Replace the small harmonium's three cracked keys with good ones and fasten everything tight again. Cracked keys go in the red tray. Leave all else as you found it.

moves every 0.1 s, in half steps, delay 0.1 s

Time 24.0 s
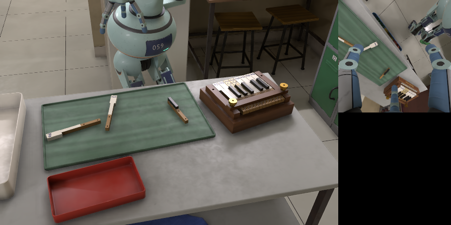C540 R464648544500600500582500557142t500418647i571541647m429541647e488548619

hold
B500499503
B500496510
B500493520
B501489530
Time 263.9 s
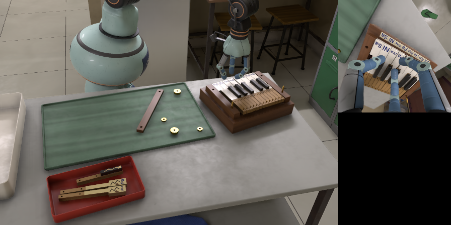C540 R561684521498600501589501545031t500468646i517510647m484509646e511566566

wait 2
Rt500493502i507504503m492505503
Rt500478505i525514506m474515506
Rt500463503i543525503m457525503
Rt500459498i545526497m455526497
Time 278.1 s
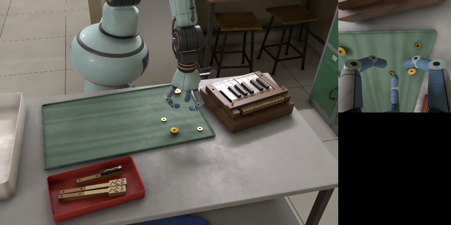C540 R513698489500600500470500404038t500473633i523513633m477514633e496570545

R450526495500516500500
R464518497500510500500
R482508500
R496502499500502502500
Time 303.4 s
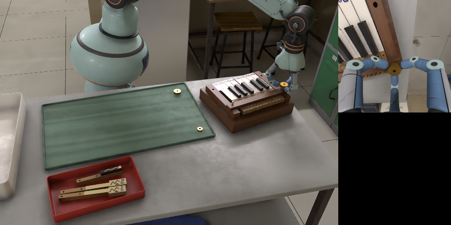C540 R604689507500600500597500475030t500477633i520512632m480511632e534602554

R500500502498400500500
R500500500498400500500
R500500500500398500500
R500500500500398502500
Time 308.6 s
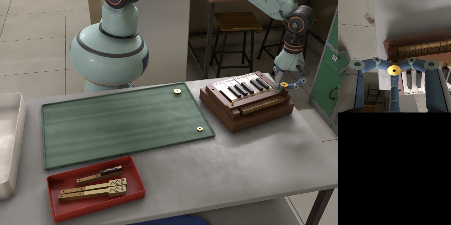C540 R603689507500600500405500531022t500480632i516509632m485509631e534601554

Ri498497498m502497498
Rt500503499i499497499m501497500
Rt500502499i499498499m501498499
Rt500501500i499499500m500499500
R500500500500498500500t500499500i500501500m499501500
R500500500500494500500t500497500i502502500m497502500
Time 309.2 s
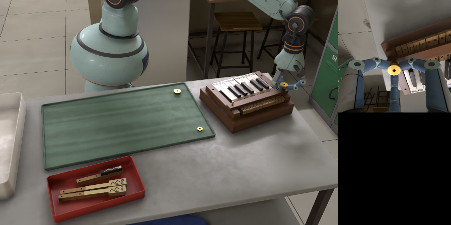C540 R603689507500600500408500540023t500480633i517509632m484509632e534601554

R500500500500482500500i503501500
R500500500500450500500i502501500
R500500500500416500500
R500500500500402500500i501501500m499501500
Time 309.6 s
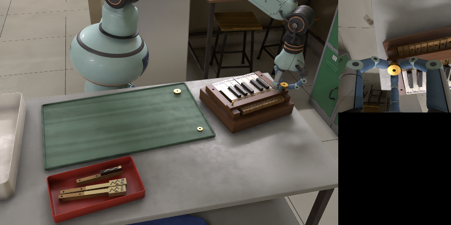C540 R603689507500600500402500521028t500477633i519511632m481511632e534601554

R500500498500398500500
R500500498500398500500
R500500500500396500500
R500500500500398500500m499500500
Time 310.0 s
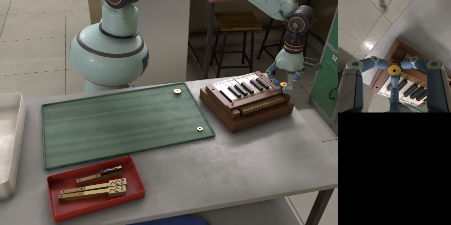C540 R603689507500600500420500439030t500476633i520512632m481511632e534602554

R500500500500400500500
R500500500500398500500
R502500500500396500500
R502500500500398500500
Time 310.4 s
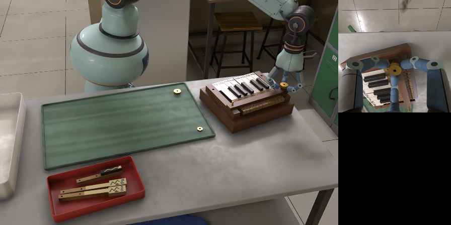C540 R603689507500600500476500403031t500476633i520512632m480511632e534602554

R500500500500398500500
R500500500500400500500
R500500500500398500500
R500500500500398500500
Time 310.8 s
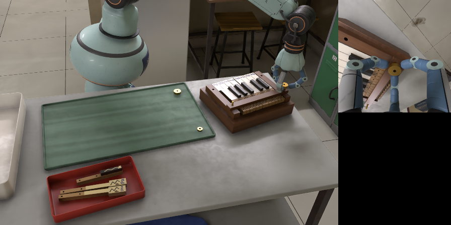C540 R604689507500600500551500414031t500476633i520512632m480511632e534602554

R500500500500398500500
R500500500500396500500
R500500500500398500500
R500500500500400500500
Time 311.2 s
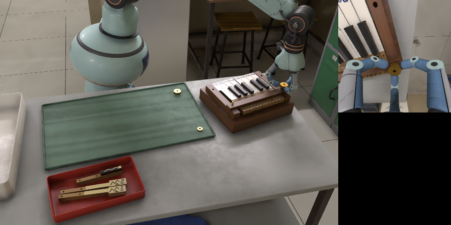C540 R604689507500600500599500485031t500476633i520512632m480511632e534602554

R500500500500400500500
R500500502500400500500
R500500502500398500500
R500500500500398500500
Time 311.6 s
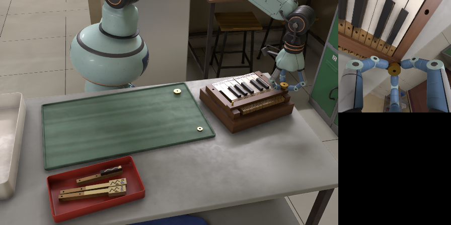C540 R604689507500600500581500558031t500476633i520512632m480511632e534601554

R500500500500398500500
R500500500498398500500
R500500500498398500500
R500500500500398500500
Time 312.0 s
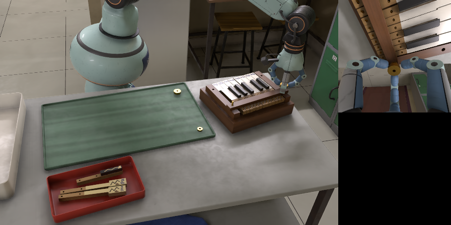C540 R604689507500600500526500596031t500476633i520512632m480511632e534601554

R500500500500398500500
R498500500500398500500
R498500500500404500500
R500500500500442500500
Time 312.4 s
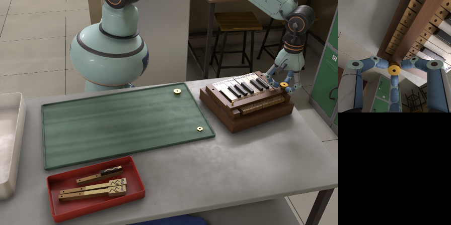C540 R603689507500600500451500587031t500476633i520512632m480511632e534601554

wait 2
R500500500500500500500
hold
Rt500505500i496497500m504498500
hold
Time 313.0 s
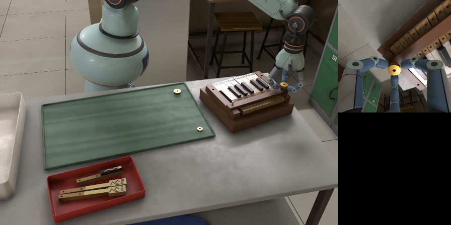C540 R603689507500600500430500572031t500476633i520512632m480511632e534601554

R500500500500504500500t500505500i496497500
R500500500500508500500t500499499i496498500m504498500
R500500502500518500500t500500499i499500499m501500500
R500500502500550500500t500502498i497498497m503498498
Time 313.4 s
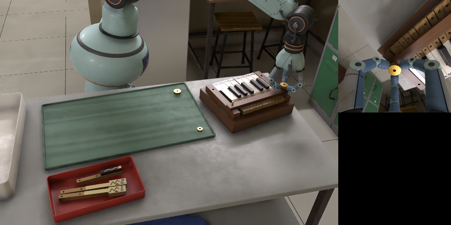C540 R604689507500600500432500574024t500479633i517510633m483510632e534601554

R500500500500584500500t500505498i494497496m504497497
R500500500500598500500
R500500500500602500500
R500500500500602500500m505498498
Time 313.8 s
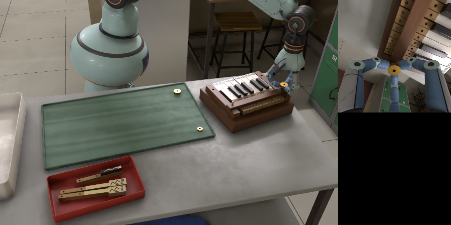C540 R604689507500600500480500598022t500480632i516509632m484509632e534601554

R500500500500600500500
R500500500500602500500i496497498
R500500500500602500500
R500500500500602500500
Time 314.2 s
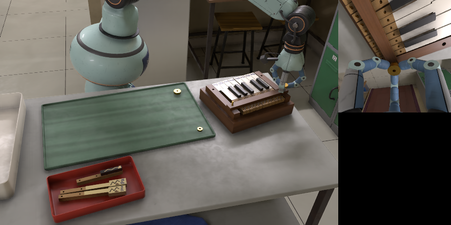C540 R604689507500600500555500584022t500480633i516509632m484509632e534601554

R500500500500602500500
R500500500500602500500
R500500502502600500500
R500500502502602500500
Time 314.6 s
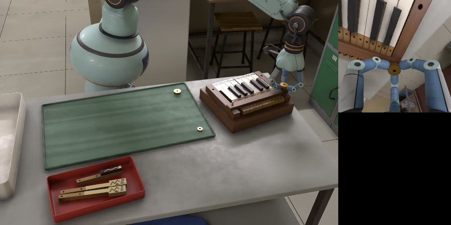C540 R604689507500600500598500521022t500480633i516509632m484509632e534602554

R500500500500602500500
R500500500500600500500
R500500500500600500500
R500500500500602500500
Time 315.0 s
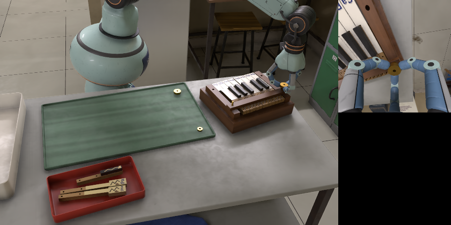C540 R604689507500600500579500439022t500480633i516509632m484509632e534602554

R500500502500602500500
R500500500500600500500m505497497
R500500500500604500500
R500500500500604500500
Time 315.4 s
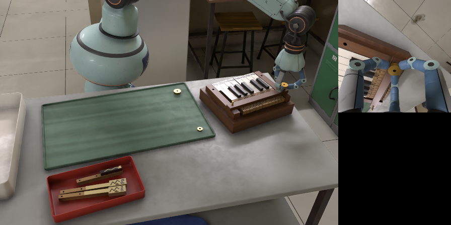C540 R603689507500600500514500401022t500480633i516509632m484509632e534602554

R500500502500602500500
R500500502498602500500
R500500500498602500500
R500500500500604500500
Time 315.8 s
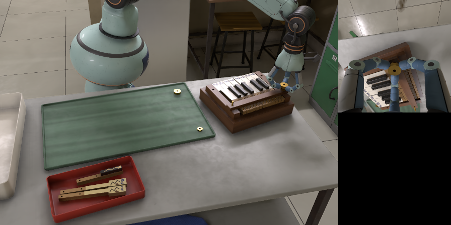C540 R603689507500600500448500415022t500480633i516509633m484509632e534602554

R500500500500602500500
R500500502500602500500
R500500502500600500500
R500500500500602500500
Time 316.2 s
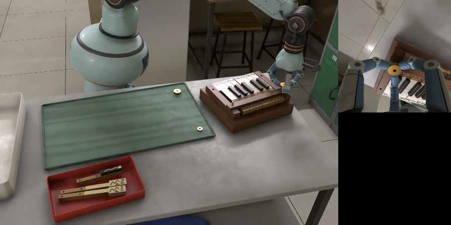C540 R603689507500600500403500476022t500480633i516509633m484509632e534601554

R500500500500596500500
R500500500500558500500
R500500500500520500500
hold
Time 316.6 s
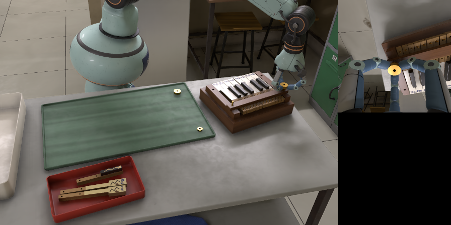C540 R603689507500600500408500540022t500480633i517509633m484509632e534602554

Ri495496497m504496497
Rt500502499i496497498m503497498
R500500500500498500500t500501499i499499499m501499499
R500500500500496500500t500499500i501501500m499501500
R500500500500492500500t500497500i503502500m497502500
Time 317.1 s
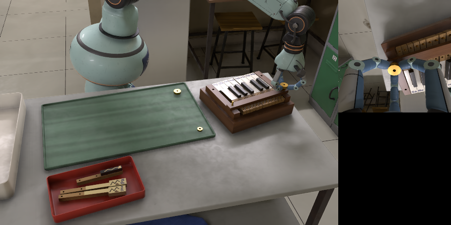C540 R603689507500600500408500539023t500479633i517509633m484509632e534602554

R500500500500484500500t500497500
R500500500500450500500i502501500
R500500500500416500500i502501500m498501500
R500500500500400500500i501501500
